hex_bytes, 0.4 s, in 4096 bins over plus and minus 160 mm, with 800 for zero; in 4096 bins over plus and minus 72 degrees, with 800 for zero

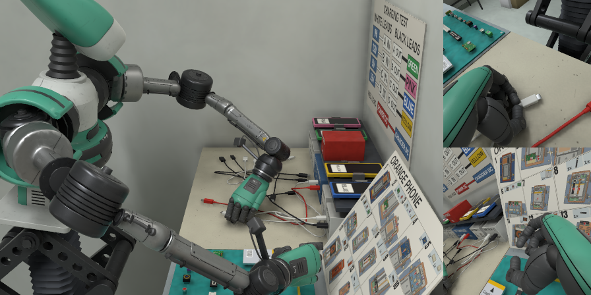R 141 622 1002, -4 36 93, 99 -11 9, 6, tips 17 31 106, 18 62 108, 6 43 74, -10 40 66, -21 39 60. L 18 718 1308, -27 94 21, 51 -5 86, 0, tips 18 -38 106, 19 -53 108, 6 -44 71, -10 -40 63, -21 -39 57. Base. Camera 714, -1 36 93, 100 2 0

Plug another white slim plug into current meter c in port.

800800800800800800EE6800800800800800800800800800800800800800800800800800800800800800FFD8017F27F380D82E7E18007FE7F38017F57F17FB7F37FF800800800
